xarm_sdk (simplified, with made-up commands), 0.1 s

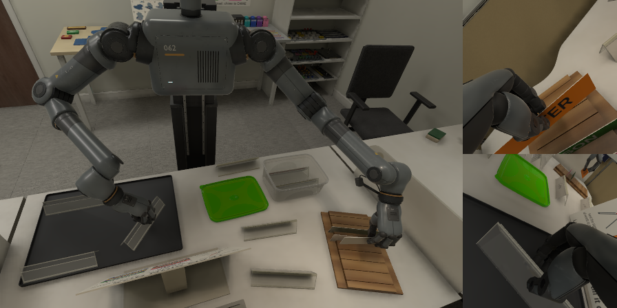R 401 -196 42, 1 1 -100, 19 98 1, 18, tips 18 30 124, 25 66 124, 6 63 124, -13 41 61. L 590 541 109, 1 1 -100, -98 20 -1, 0, tips 17 -40 123, 24 -54 125, 6 -53 124, -13 -51 121. Base. Camera 915 -9 814, -72 15 -68, 14 99 7
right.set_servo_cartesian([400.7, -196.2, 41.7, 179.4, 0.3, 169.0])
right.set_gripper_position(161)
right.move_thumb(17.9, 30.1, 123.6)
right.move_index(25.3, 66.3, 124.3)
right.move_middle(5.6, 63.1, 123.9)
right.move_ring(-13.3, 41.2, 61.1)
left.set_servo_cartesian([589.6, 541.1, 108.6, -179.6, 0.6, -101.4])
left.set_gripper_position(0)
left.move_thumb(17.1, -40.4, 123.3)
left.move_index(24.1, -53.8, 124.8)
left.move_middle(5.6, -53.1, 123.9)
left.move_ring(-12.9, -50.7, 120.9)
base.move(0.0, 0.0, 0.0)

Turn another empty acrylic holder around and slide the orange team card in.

right.set_servo_cartesian([399.5, -195.4, 39.6, 179.4, 0.3, 188.0])
right.set_gripper_position(28)
right.move_thumb(16.2, 36.0, 122.2)
right.move_index(25.2, 62.1, 123.4)
right.move_middle(5.6, 61.9, 123.6)
right.move_ring(-13.2, 41.2, 61.0)
left.set_servo_cartesian([589.9, 541.4, 108.3, -179.6, 0.6, -101.4])
left.move_thumb(18.7, -51.9, 119.4)
left.move_index(23.9, -47.1, 122.4)
left.move_middle(5.6, -51.6, 123.2)
left.move_ring(-13.2, -48.8, 119.9)
